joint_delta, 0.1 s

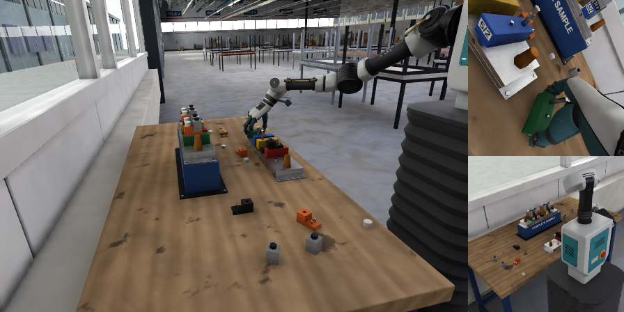R joints 28 51 48 67 -56 -63, 463 -661 916, 8 -23 -97, 94 33 -1, 81, tips 15 1 126, 24 97 126, 7 97 126, -10 40 62, -21 39 56. Torso joints 448. Base. Camera 843 622 1327, -19 -91 -37, -98 22 -4

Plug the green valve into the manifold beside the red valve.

R432540627507487606485t503545494i498475501m499476497r500500498l501501499 B500500500
